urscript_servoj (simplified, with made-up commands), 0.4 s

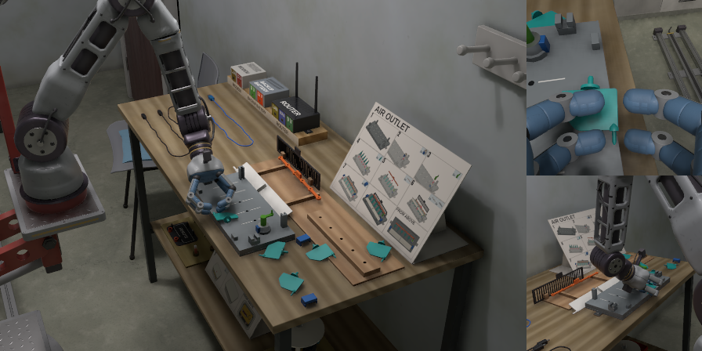R joints 14 32 135 -86 51 -107, 649 -288 37, -11 -77 -63, -99 14 1, 13, tips 18 -14 131, 18 15 130, -18 15 130, -18 -15 131. Torso joints 323. Base. Camera 175 -1574 980, 37 77 -52, 90 -44 -1
servoj([0.2511, 0.5609, 2.3623, -1.4999, 0.8918, -1.8638])
rq_move(228)
set_thumb([0.018, -0.014, 0.131])
set_index([0.018, 0.015, 0.130])
set_middle([-0.018, 0.015, 0.130])
set_ring([-0.018, -0.015, 0.131])
set_torso([0.323])
set_base([0.000, 0.000, 0.0000])

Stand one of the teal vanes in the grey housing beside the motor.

servoj([0.2521, 0.5642, 2.3618, -1.5045, 0.8898, -1.8586])
rq_move(229)
set_thumb([0.018, -0.015, 0.131])
